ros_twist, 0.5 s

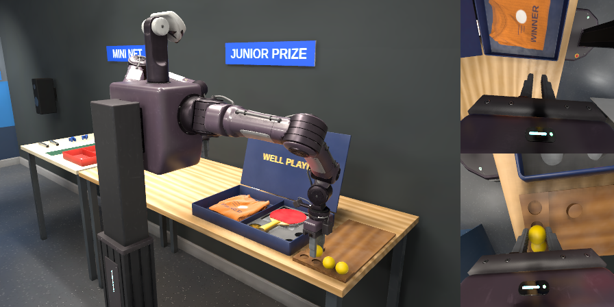R 332 -448 853, 0 0 -100, 100 0 0, 35. L 399 169 1057, 0 -7 -100, -100 -1 0, 16. Base. Camera -671 -1018 1500, 69 67 -27, 69 -72 -1

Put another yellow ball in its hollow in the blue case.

right_twist: {linear: {x: 0.044, y: 0.035, z: 0.060}, angular: {x: 0.00, y: 0.00, z: 0.00}}
right_gripper: {position: 0.033}
left_twist: {linear: {x: 0.000, y: 0.000, z: 0.000}, angular: {x: 0.00, y: 0.00, z: 0.00}}
left_gripper: {position: 0.016}
cmd_vel: {linear: {x: 0.000, y: 0.000}, angular: {z: 0.000}}
